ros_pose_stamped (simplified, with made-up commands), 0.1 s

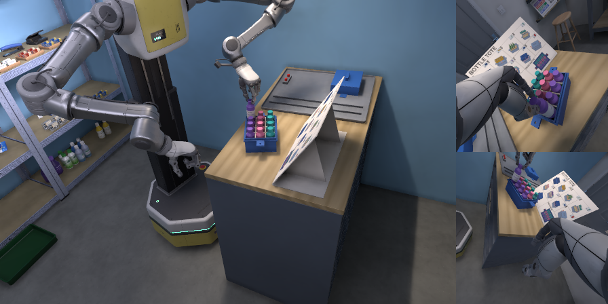R 550 -327 957, 0 0 -100, 34 94 0, 31, tips 13 18 134, 16 83 135, 7 47 80, -11 44 71. L 465 117 991, 3 0 -100, -99 13 -3, 7, tips 16 -35 134, 17 -68 135, 7 -48 68, -11 -46 60. Base. Camera 1291 -803 1700, -58 53 -62, 73 68 -11
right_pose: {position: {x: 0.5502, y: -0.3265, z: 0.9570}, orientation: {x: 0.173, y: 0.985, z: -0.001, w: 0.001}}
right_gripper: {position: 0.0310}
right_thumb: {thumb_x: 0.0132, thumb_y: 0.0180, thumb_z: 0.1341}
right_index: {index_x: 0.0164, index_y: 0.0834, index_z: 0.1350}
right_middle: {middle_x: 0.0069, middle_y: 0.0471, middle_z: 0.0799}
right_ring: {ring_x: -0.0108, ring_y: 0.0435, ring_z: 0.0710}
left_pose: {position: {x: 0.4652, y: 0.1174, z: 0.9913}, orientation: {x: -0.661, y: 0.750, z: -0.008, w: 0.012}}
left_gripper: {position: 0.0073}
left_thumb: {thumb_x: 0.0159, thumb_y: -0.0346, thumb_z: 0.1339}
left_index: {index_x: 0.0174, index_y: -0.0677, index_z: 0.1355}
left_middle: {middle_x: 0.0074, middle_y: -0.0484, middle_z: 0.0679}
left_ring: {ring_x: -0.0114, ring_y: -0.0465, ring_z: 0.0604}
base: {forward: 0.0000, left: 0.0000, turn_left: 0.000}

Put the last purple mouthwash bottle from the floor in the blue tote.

right_pose: {position: {x: 0.5501, y: -0.3262, z: 0.9571}, orientation: {x: 0.173, y: 0.985, z: -0.001, w: 0.001}}
right_thumb: {thumb_x: 0.0130, thumb_y: 0.0179, thumb_z: 0.1341}
right_middle: {middle_x: 0.0069, middle_y: 0.0472, middle_z: 0.0796}
right_ring: {ring_x: -0.0108, ring_y: 0.0439, ring_z: 0.0708}
left_pose: {position: {x: 0.4646, y: 0.1180, z: 0.9807}, orientation: {x: -0.661, y: 0.750, z: -0.008, w: 0.012}}
left_gripper: {position: 0.0000}
left_thumb: {thumb_x: 0.0172, thumb_y: -0.0497, thumb_z: 0.1292}
left_index: {index_x: 0.0194, index_y: -0.0525, index_z: 0.1305}
left_middle: {middle_x: 0.0074, middle_y: -0.0479, middle_z: 0.0683}
left_ring: {ring_x: -0.0114, ring_y: -0.0460, ring_z: 0.0603}
